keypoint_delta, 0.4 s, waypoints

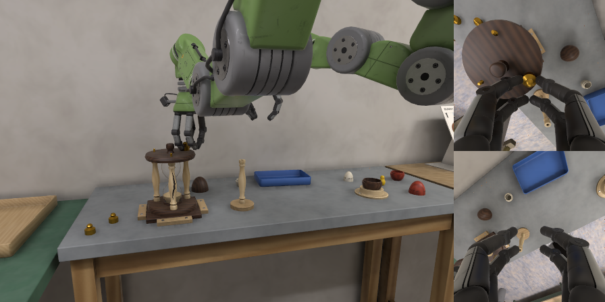R 109 72 919, 0 100 0, 96 0 -29, 37, tips 18 -27 147, 18 26 147, -18 26 147, -18 -26 147. L -104 148 830, 0 100 0, 39 0 92, 18, tips 18 16 147, 18 -17 147, -18 -8 143, -18 8 143. Base. Camera 334, 0 20 98, 100 1 0

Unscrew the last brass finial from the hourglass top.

R500500500496500501504500498t500500500i500500500m500500500r500500500 L500500503491500487511500512t500489496i500515494m500505498r500495498 B500500500
